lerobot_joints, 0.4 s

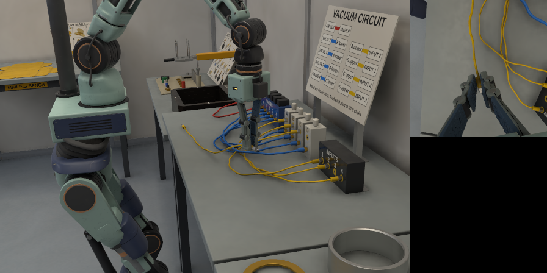R joints 24 31 -17 108 12 44 16, 401 -285 129, -1 0 -100, 89 45 -1, 10. Torso joints 392. Base. Camera 92 -1393 564, 16 93 -34, 98 -19 -5
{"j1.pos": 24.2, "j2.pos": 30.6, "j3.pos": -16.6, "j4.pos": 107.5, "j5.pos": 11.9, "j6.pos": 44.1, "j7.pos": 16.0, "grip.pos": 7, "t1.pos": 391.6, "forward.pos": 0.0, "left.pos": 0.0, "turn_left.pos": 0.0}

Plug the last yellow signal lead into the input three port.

{"j1.pos": 29.7, "j2.pos": 41.2, "j3.pos": -7.4, "j4.pos": 90.5, "j5.pos": 6.5, "j6.pos": 48.7, "j7.pos": -10.0, "grip.pos": 0, "t1.pos": 391.6, "forward.pos": 0.2, "left.pos": 0.0, "turn_left.pos": 0.0}
